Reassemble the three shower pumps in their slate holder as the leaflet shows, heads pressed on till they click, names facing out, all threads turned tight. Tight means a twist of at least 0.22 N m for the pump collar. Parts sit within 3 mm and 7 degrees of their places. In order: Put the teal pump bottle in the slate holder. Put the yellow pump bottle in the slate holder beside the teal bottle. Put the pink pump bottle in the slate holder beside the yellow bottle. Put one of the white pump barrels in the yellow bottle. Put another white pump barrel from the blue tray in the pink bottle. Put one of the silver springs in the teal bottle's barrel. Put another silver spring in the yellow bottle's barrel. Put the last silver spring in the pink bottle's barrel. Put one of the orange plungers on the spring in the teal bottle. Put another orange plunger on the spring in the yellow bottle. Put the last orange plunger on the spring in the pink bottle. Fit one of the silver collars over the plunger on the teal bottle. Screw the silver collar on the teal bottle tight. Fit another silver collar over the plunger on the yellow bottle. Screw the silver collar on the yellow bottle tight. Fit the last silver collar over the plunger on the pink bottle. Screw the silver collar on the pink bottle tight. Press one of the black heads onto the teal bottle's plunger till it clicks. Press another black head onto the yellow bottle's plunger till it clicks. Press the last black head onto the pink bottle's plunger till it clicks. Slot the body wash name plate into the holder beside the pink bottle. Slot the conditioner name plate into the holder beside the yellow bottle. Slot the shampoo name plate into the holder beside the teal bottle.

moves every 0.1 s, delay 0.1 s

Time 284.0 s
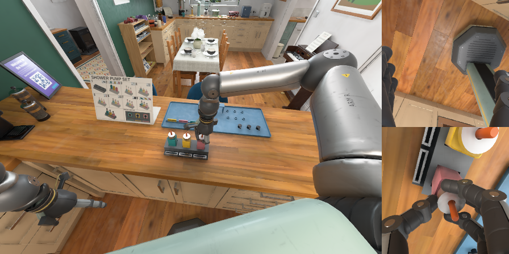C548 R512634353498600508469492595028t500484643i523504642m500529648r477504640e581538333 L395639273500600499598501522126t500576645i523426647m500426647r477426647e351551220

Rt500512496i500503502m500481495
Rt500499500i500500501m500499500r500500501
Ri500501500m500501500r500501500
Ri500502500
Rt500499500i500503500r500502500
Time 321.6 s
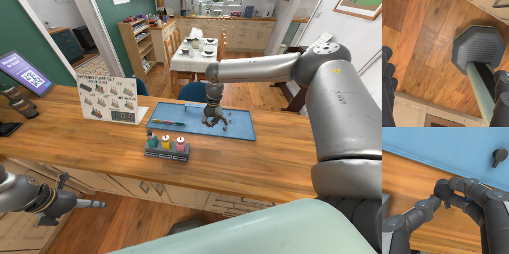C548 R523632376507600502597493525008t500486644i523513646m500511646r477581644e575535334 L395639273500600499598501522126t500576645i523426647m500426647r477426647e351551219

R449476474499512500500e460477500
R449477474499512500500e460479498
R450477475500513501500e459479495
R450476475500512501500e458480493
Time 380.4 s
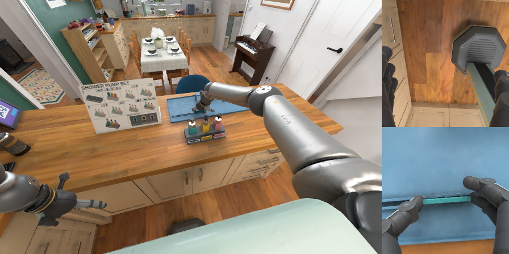C548 R514656434490586551597497523057t500464644i523530646m500539646r477596634e556564338 L395640273500600499598501522126t500576645i523426647m500426647r477426647e351551219

Rt500506499i500499500m500491499r500493504
Rt500504500i500503501m500492500r500493504
Rt500503500i500504501m500493500r500494503
R502498498t500502500i500504501m500494500r500499501
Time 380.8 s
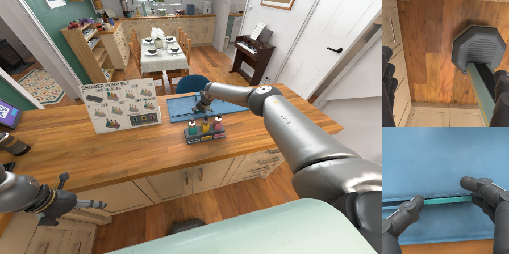C548 R513656434490586551597497523058t500464645i523528646m500540647r477588640e556564338 L395640273500600499598501522126t500576645i523426647m500426647r477426647e351551219

R502493498t500502500r500504498
R501487498r500506496
R500476494t500504500i500500499m500492499r500504497
R501467488t500505499i500499500m500491499r500501500
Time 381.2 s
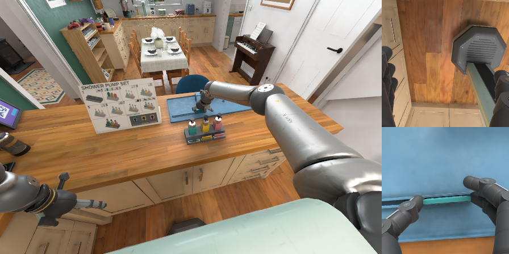C548 R514654434490586551597497523058t500463645i523531646m500539647r477589639e558563338 L395640273500600499598501522126t500576645i523426647m500426647r477426647e351551219

R501462475t500506499i500498500r500497502
R499460463r500494504
R498461456m500492499r500496502
R498462453t500505499i500501500m500493499r500497502
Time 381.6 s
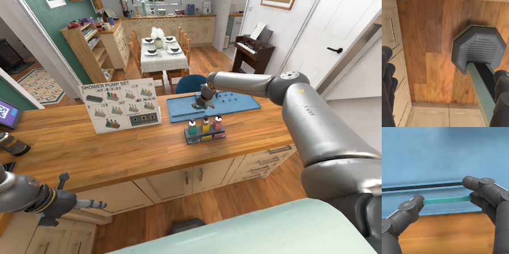C548 R513639424490585551597497523058t500463645i523530646m500539647r477588640e570551337 L395640273500600499598501522126t500576645i523426647m500426647r477426647e351551219

R498464453t500503499m500494499r500500499
R498464453t500503500i500502500r500503498
R497466451i500502500m500495500r500506496
R495471450500500500500t500505500i500500499m500492500r500505497
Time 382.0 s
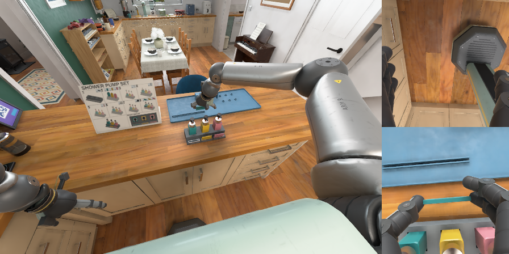C548 R512623404490585552597497523058t500463645i523531646m500539647r477586641e582541333 L395640273500600499598501522126t500576645i523426647m500426647r477426647e351551219

R493479446504500500500t500507499i500498500m500491499r500500501
R491488443508500499500t500508499i500497500m500490499r500494503e498487498
R488495441510500499500t500507499i500498500m500491499r500493504e484477501
R486502441511500500500t500506499i500499500m500492499r500496502e462465503
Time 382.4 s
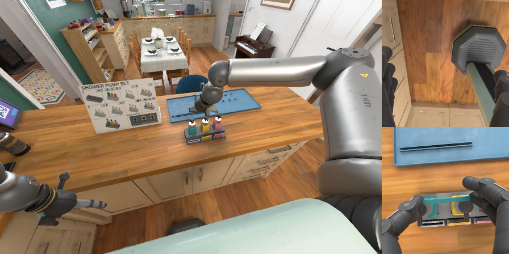C548 R509613382490581557597495523058t500463645i523530646m500539647r477589640e585535330 L395639273500600499598501522126t500576645i523426647m500426647r477426647e351551219

R488517447510500500500t500504499i500502500m500493499r500498501e442465505
R491532457508501499500t500503499m500494499r500502499e426478508
R495545476505501499500i500503501m500495500r500505497e441508512
R498553494m500494500r500507496e469535514
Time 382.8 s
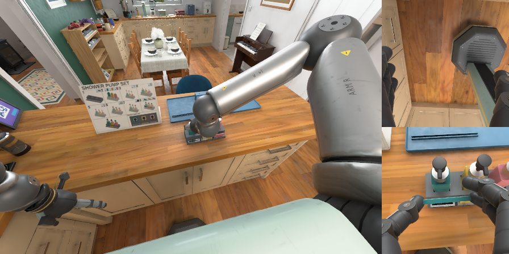C548 R504620361491571569597492522058t500463645i523530646m500539647r477585642e563522333 L395640273500600499598501522126t500576645i523426647m500426647r477426647e351551220

R501552504t500506499i500499500m500492499r500504498e492546513
R501544507t500508499i500497499m500490499r500497502e502541509
R499534510r500494503e511539506
R497525512t500507499m500491499r500495503e518535503
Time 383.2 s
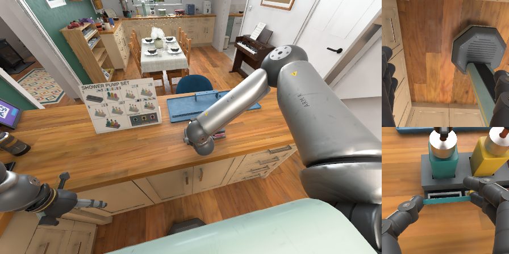C548 R503641361491570571597491521058t500463645i523530646m500539647r477590639e555539337 L395640273499600499598501522126t500576645i523426647m500426647r477426647e352551220

R497516512t500505499m500492499r500495502e519527501
R498509510t500504499i500501500m500493499r500498501e514516500
R500504505t500503500i500502501r500501499
R501500501m500494499r500505497
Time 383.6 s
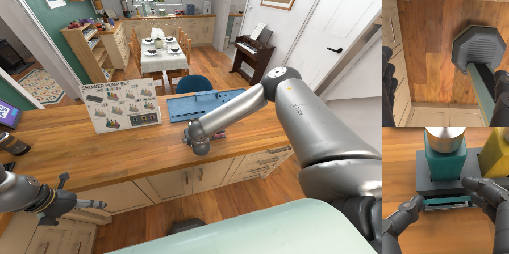C548 R501650366492571570597490521058t500463645i523529646m500539647r477583642e562551338 L395640273500600499598501522126t500576645i523426647m500426647r477426647e352551219

Rt500504500i500501500m500493499r500506497
Rt500506499m500492499r500503498
Rt500507499i500499499r500499501
R503501498500499501500i500499500r500497502
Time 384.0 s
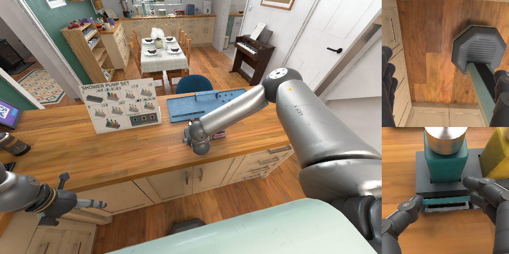C548 R501650367491570570597491521058t500463645i523531646m500539647r477588640e562551338 L395640273500600499598501522126t500576645i523426647m500426647r477426647e351551219

R504502497r500496502
R504503496
R503504495
R502503495t500505499m500493499r500501500
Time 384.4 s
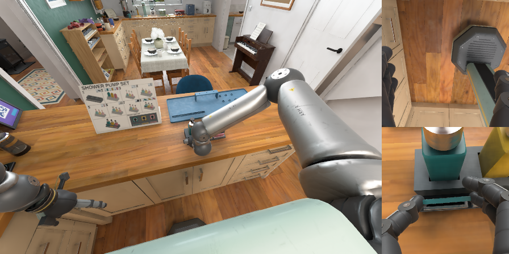C548 R502651366490570570597491522058t500463645i523530646m500539647r477584642e564551338 L395640273500600499598501522126t500576645i523426647m500426647r477426647e351551219

R501501496i500501500m500494500r500502499
R502500496t500504500r500503498
R502500496r500504498
R500500497m500492499
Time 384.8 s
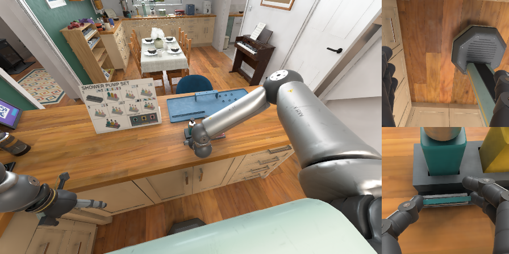C548 R502652364490570570597491522058t500464645i523530646m500539647r477585641e563552338 L395640273500600499598501522126t500576645i523426647m500426647r477426647e352551219

R498501499t500505499r500501499
R497501501r500499501
R497500503m500493499r500498501
R498501503500500501500t500504500
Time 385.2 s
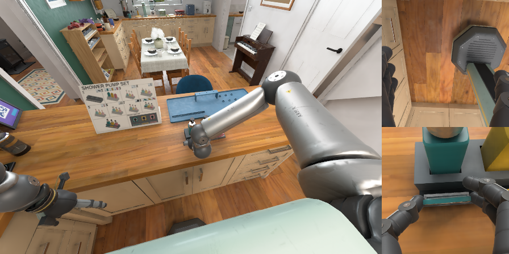C548 R501652364490570570597492522058t500464645i523530646m500539647r477588640e562553338 L395640273500600499598501522126t500576645i523426647m500426647r477426647e351551220

R501501503500500503500
R503502502499500504500e515500498
R504501501499500504500e519504497
hold
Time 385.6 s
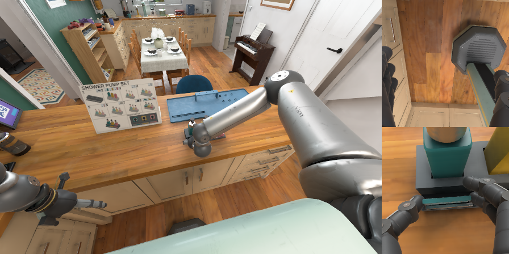C548 R501653366488571570597495522058t500463645i523531646m500539647r477586641e566553338 L395640273500600499598501522126t500576645i523426647m500426647r477426647e352551220

hold
R501500499500499501500
hold
hold
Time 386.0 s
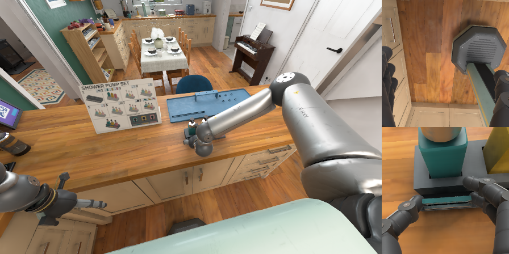C548 R501653366486571569597497523058t500463645i523531646m500539646r477586641e569553337 L395640273500600499598501522126t500576645i523426647m500426647r477426647e351551220

R501500499
R501498500
R501495502
R502493503
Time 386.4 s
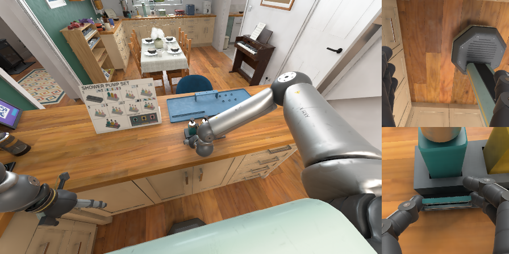C548 R501653366485571569597498523058t500463645i523531646m500539646r477586641e569553337 L395640273500600499598501522126t500576645i523426647m500426647r477426647e351551220

R502491503
R502492502
R501496500
hold
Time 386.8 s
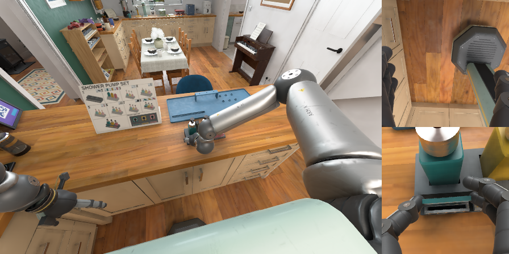C548 R502650368485571569597498523058t500463645i523531646m500539646r477586641e571551337 L395640273500600499598501522126t500576645i523426647m500426647r477426647e351551219

hold
hold
R501500499503500499500
R501500499506500498500
R501500499507500498500
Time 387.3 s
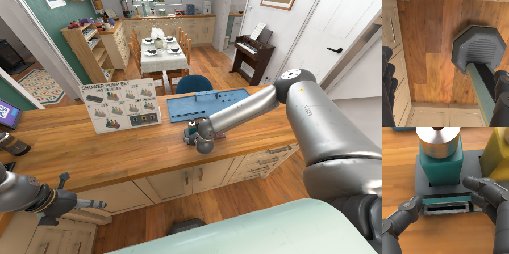C548 R502650368486570570597497523058t500463645i523531646m500539646r477586641e570551337 L395640273500600499598501522126t500576645i523426647m500426647r477426647e351551219

R501500500507500499500
R501500499
hold
hold
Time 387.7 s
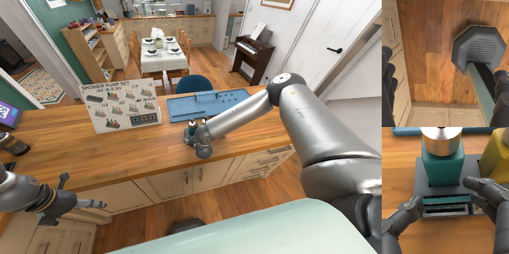C548 R502650368487564576597493523058t500463645i523531646m500539646r477586641e567554338 L395640273500600499598501522126t500576645i523426647m500426647r477426647e352551219

hold
R501503496501501497500
R501506493502502494500
R501506493
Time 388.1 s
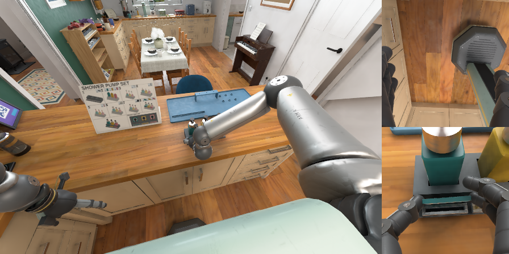C548 R502651367489563577597490522058t500463645i523531646m500539646r477587641e565556338 L395640273500600499598501522126t500576645i523426647m500426647r477426647e351551220

R501505495
R502503496
R503501495
R502500495
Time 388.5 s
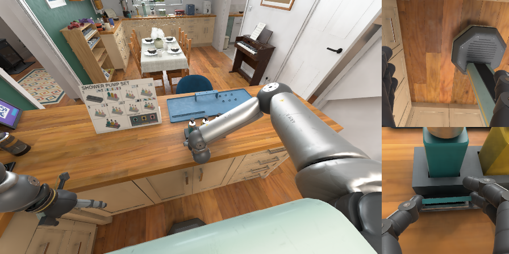C548 R502653365491563577597487521058t500463645i523531646m500539646r477587641e562562338 L395640273500600499598501522126t500576645i523426647m500426647r477426647e352551220

R501500496t500505499r500501499
R499500498500500499500
R498500499
R498500500
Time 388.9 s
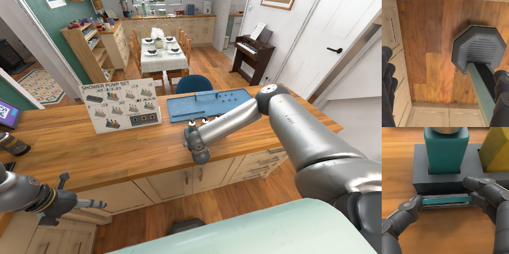C548 R502653364492563577597487521058t500463645i523531646m500539647r477587640e561563338 L395640273500600499598501522126t500576645i523426647m500426647r477426647e351551219

R498500501
R499501502500500502500
R500501502499500503500
R501501501499500504500
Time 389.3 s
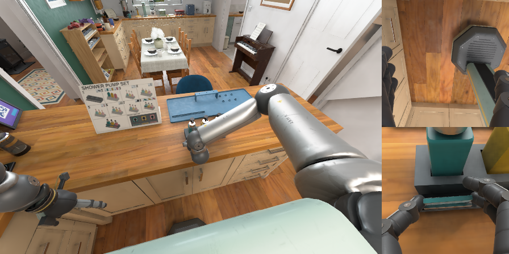C548 R501654365491563577597488521058t500464645i523531646m500540647r477587640e561563338 L395640273500600499598501522126t500576645i523426647m500426647r477426647e351551220

R502501500499500505500t500503500r500501500
hold
R502499499r500501500
Rm500493500
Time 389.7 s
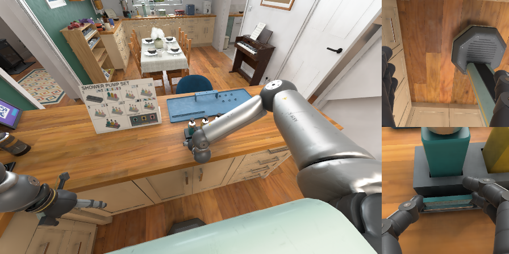C548 R501655366488563577598493521058t500464645i523530646m500540647r477589639e564559338 L395640273500600499598501522126t500576645i523426647m500426647r477426647e351551220

hold
Rt500503499m500495500
Rt500501500m500498500
R500499499t500499500m500500499
Ri500501500m500501500
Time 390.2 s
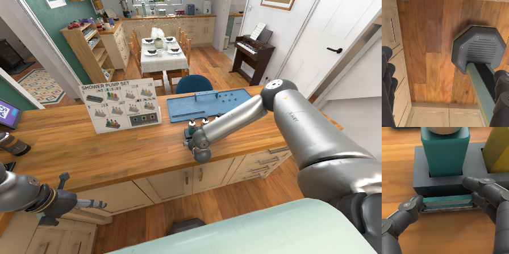C548 R501655366488563576597493521059t500464645i523530646m500540647r477589640e564559338 L395640273500600499598501522126t500576645i523426647m500426647r477426647e351551220

Rt500499500i500502500
Rt500498500m500501500
Ri500502500m500501500
Rt500498500
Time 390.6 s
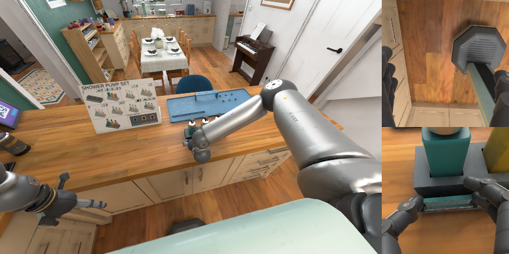C548 R501655366488563576597493521062t500462645i523532646m500542647r477589640e564559338 L395640273500600499598501522126t500576645i523426647m500426647r477426647e351551220

hold
Ri500501500
hold
hold
R502495495
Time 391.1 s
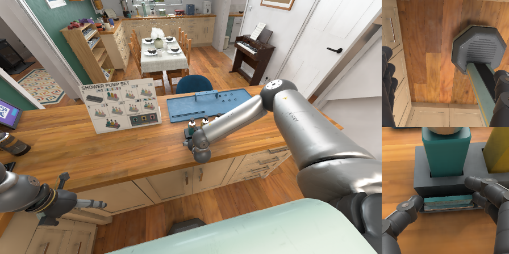C548 R501655366488563576597493521064t500461645i523533646m500543647r477589640e564559338 L395640273500600499598501522126t500576645i523426647m500426647r477426647e351551219

R504490490
R509481483t500499500i500501500r500502498
R515473478i500503500r500506496e500498501
R522466477500500500500i500504501m500499500r500509493e482465503
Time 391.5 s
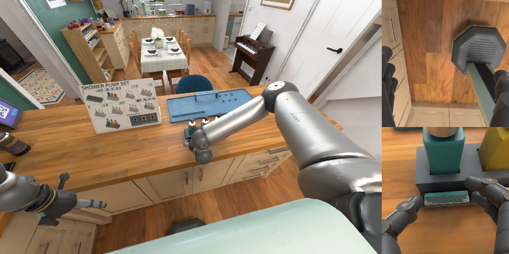C548 R503650362488564576597493521064t500461645i523533646m500543647r477589639e566561337 L395640273500600499598501522126t500576645i523426647m500426647r477426647e352551219

R529462480500500500500t500498500i500505501r500509493e473434502
R538466489499501499500t500495500i500508500m500503500r500507494e504434494
R544473498498501499500t500492500i500510500m500507500r500505496e555455483
R545478503497501500500t500489500i500511500m500510500
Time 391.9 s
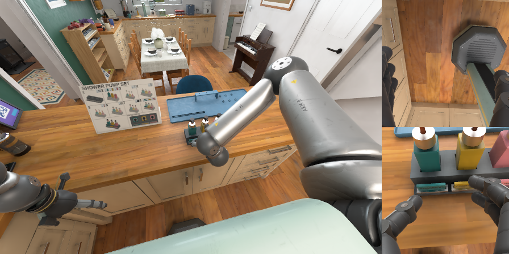C548 R515636355487564576597493522066t500459645i523539647m500543647r477599632e563540337 L395640273500600499598500522126t500576645i523426647m500426647r477426647e352551220

R542484505496500500500i500509500r500502498
R538488507496499500500i500505500m500503500r500501499
R535488509496499500500
R538488511495499500500m500499500
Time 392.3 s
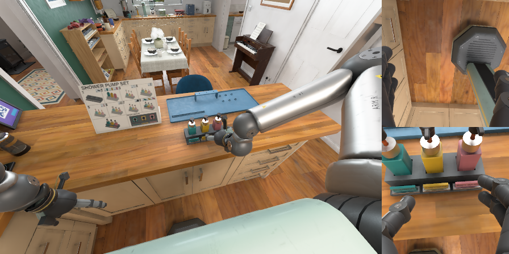C548 R531629357488568572598494522084t500449645i523550647m500552647r477602629e601535321 L394639273499600499598501522126t500576645i523426647m500426647r477426647e351551219

R544487513495499500500
R548487513495499500500
R552487514494500500500e537536439
R556488515494500500500e526534447
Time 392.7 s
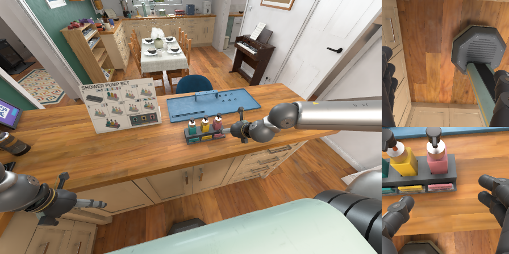C548 R550624362487574566597496523085t500449645i523550647m500551647r477602629e628544294 L394639273500600499598500522126t500576645i523426647m500426647r477426647e351551220

R559488516494500500500e517523457
R553487515494500500500e509514471
R544489512495500499500e505507485
R532492509497500499500e503503492
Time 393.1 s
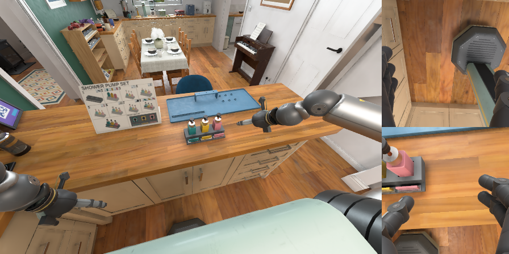C548 R573619369486580559597500524085t500448645i523550647m500551647r477602629e636556275 L394640274499600499598501522126t500576645i523426647m500426647r477426647e351551220

R521495505497500500500
R511496502
hold
R501499499
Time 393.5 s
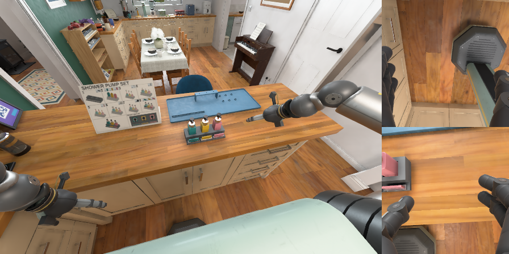C548 R583617372486582555597501524085t500448645i523550647m500551647r477602629e637557272 L394639274499600499598501522126t500576645i523426647m500426647r477426647e351551220

hold
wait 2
R499499499
hold
R499499499
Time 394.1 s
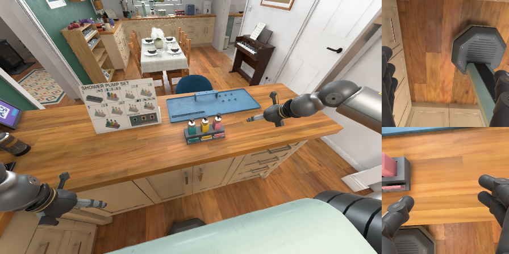C548 R583617372486582556597501524085t500448645i523550647m500551647r477602629e637557272 L394639274499600499598501522126t500576645i523426647m500426647r477426647e351551220

hold
hold
hold
hold
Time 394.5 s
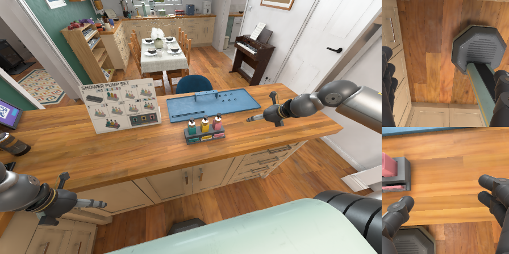C548 R583617372486582556597501524085t500448645i523550647m500551647r477602629e637557273 L394639274499600499598501522126t500576645i523426647m500426647r477426647e351551220

hold
hold
hold
hold
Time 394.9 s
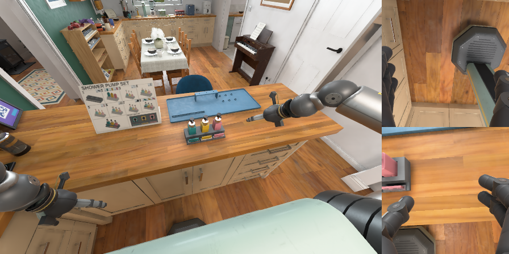C548 R583617372486582556597501524085t500448645i523550647m500551647r477602629e637557273 L394639274499600499598501522126t500576645i523426647m500426647r477426647e351551220

done
